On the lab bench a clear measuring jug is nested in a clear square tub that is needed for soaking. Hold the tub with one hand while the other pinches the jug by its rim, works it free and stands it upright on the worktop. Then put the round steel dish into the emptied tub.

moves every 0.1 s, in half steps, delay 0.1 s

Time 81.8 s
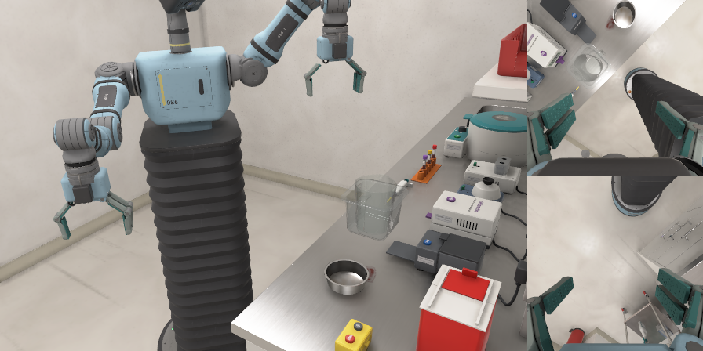C525 R402623452500600500599500516120e392584508 L542572534500600500401500483120e533509594

hold
L504498501
L520494498494502498500
L547488497486504497500
L578484501480504495500
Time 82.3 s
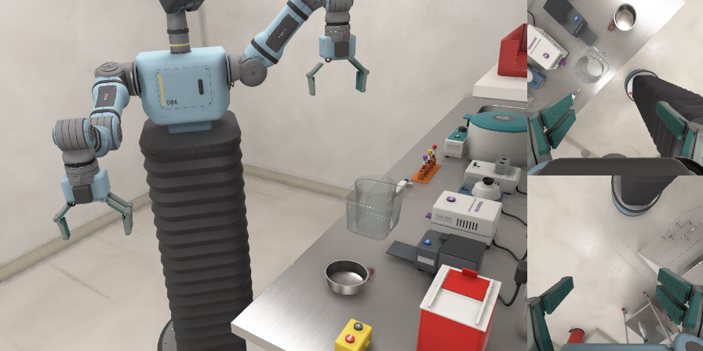C525 R401623452500600500599500516120e392584508 L544571534501600497401500485120e534510595

L610486506475504492500
L633494513474500489500
L648514525476496490500
L651540534479494493500
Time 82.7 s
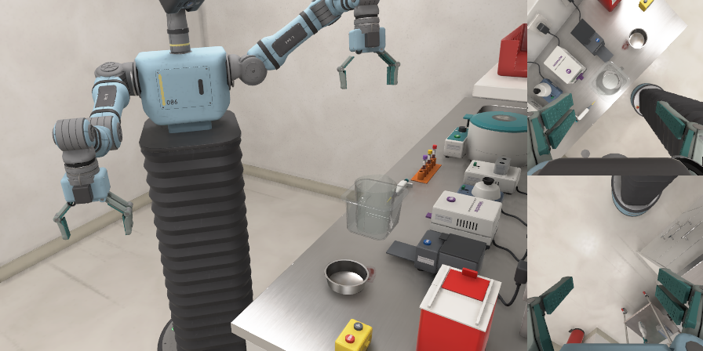C525 R402623452500600500599500516120e392584508 L573570537504597476401500486120e549529605

L636572536485492495500
L616604533494490500500
L583628524503492505500
L549638512509496510500e517620457
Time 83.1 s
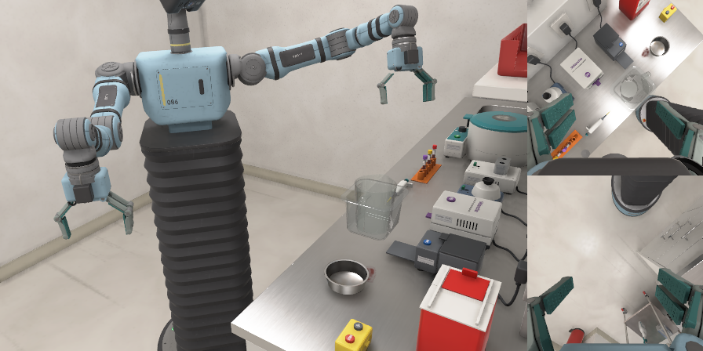C525 R402622452500600500599500516120e392584508 L597591544501595467402494482120e558557604

L518632498513500513500e504606451
L495618490513502513500e496582448
L483594488513504511500
L482562490511504506500
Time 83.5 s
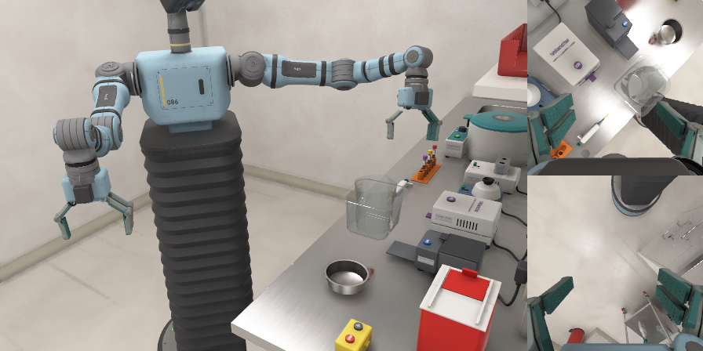C525 R402623452500600500599500516120e392584509 L599614543490596473403485483120e558573596

L487532494508504503500
hold
hold
hold
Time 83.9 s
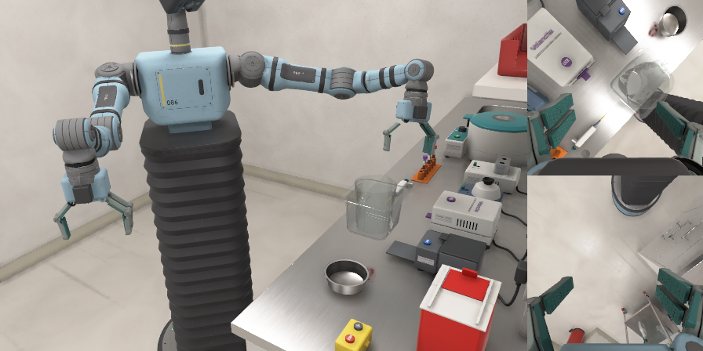C525 R402623452500600500599500516120e392584508 L597620542487596477403483485120e557578591

L499516497500500500460
L499534496500500500460
L499544496500498500460
L499544496500498500460
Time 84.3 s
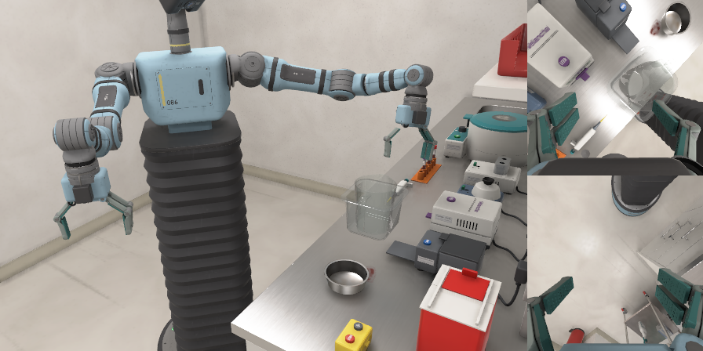C525 R402623452500600500599500516120e392584508 L597626541487596477403483484095e557581591

L499546496501498498460
L497544495499500497461
L497544495
L497544495
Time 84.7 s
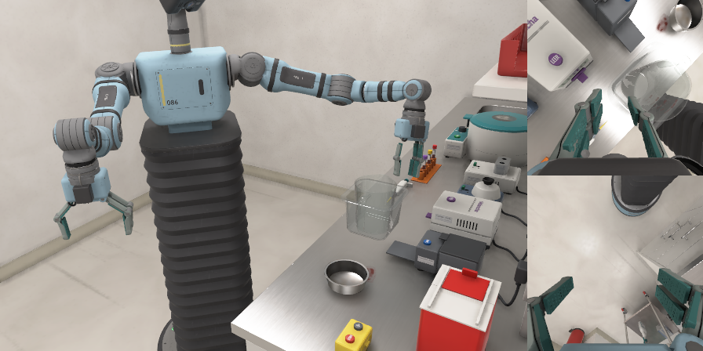C525 R402623452500600500599500516120e392584508 L596636540488596477403484484036e556585591

L498544493
L498544493
L498544493
L498544493
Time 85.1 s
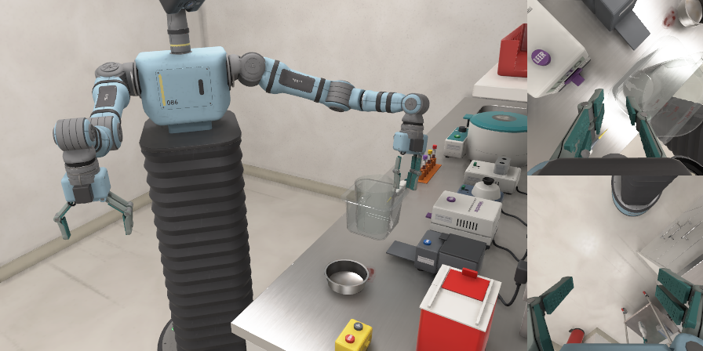C525 R402623452500600500599500516120e392584508 L596644539487596476403483484036e555588589

L498540493
L497534495
L499520496
hold
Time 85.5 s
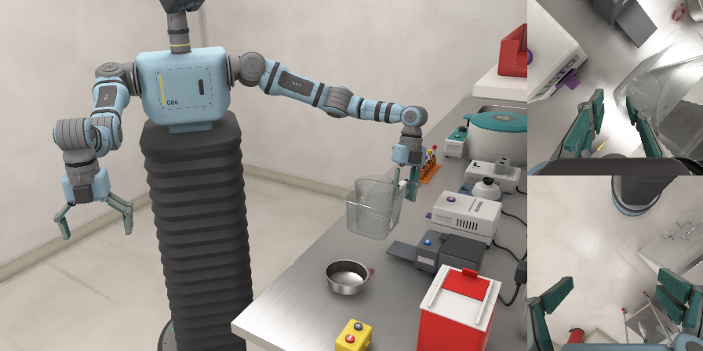C525 R402623452500600500599500516120e392584508 L595653538487596476403483484036e553592585

hold
L499498502500498500464
hold
L500500500500500500500
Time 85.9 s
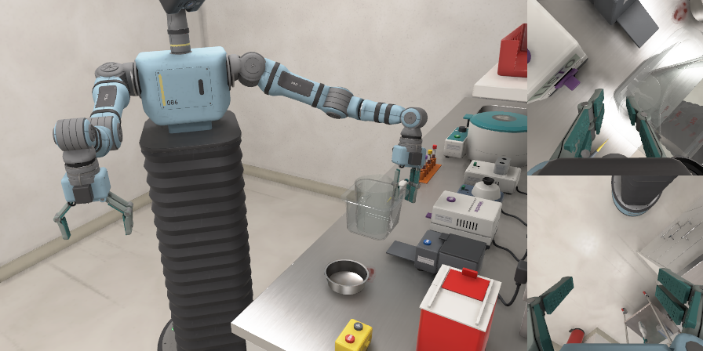C525 R402623452500600500599500516120e392584508 L595653538488596476403483483026e553593585

L500500500
hold
hold
hold
hold
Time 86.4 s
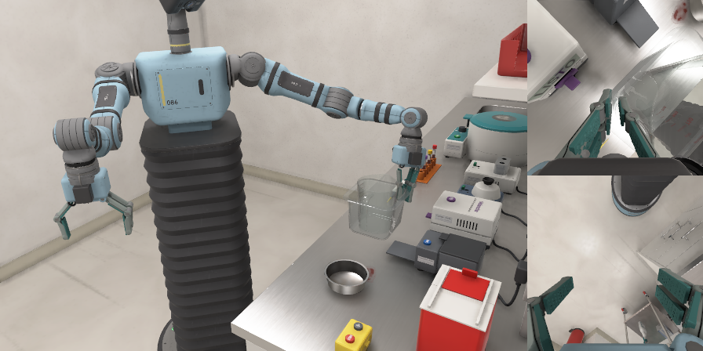C525 R402623452500600500599500516120e392584508 L595653538488596476403484484010e553592585

R508496501500488500460 L490484499
R516492501500476500460 L480468495
R521490501500464500460 L475452498
R519492500499454497460 L471444499
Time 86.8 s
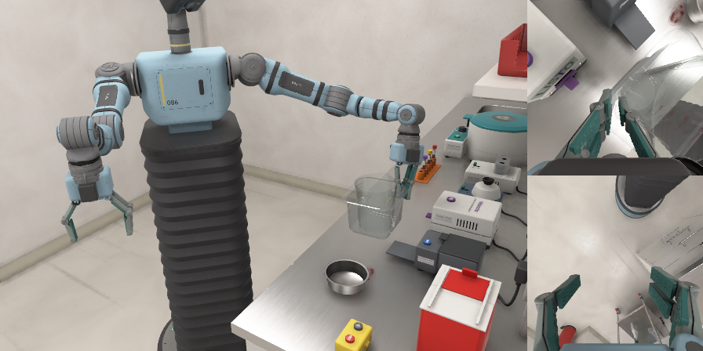C525 R404622452500600500596500528095e393583508 L593649537490597477403485483010e553592589

R519492500499448497460 L458450488501506511500
R517492499499446497463 L441464474500510519500
R515494499499446497500 L427482454499512523500
R516494497499446496500 L414494441499512523500
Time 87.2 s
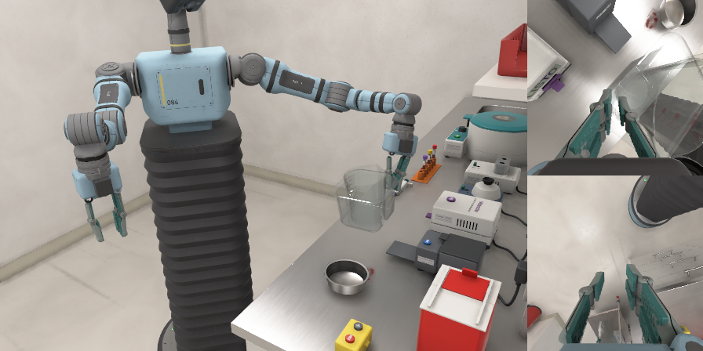C525 R408620452501600500578499562028e396581508 L584641533482596478403479488010e555589591

R516494497499448496500 L408498435499510523500
R515492501497446495500 L407500432497510522500
R516492503497446495500 L409498431497510520500
R516492503498446493500 L409498431498508518500
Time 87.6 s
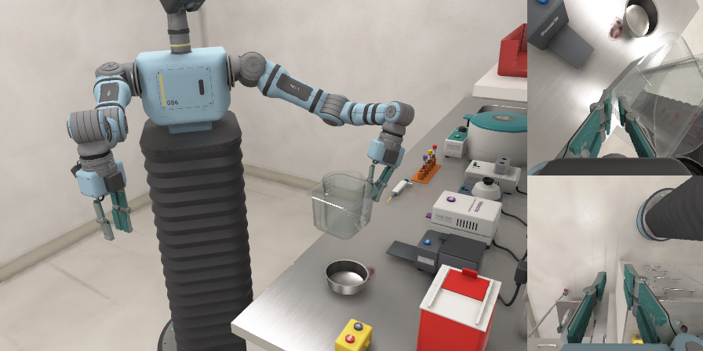C525 R413618452505600500543498590028e397579508 L563641517466592481407465496010e548599577

R516490501498446493500 L412496430499508516500
R516490501496446492500 L416496431497506514500
R516490503496446492500 L414496431498504512500
R516490503496446492500 L412494430497504509500
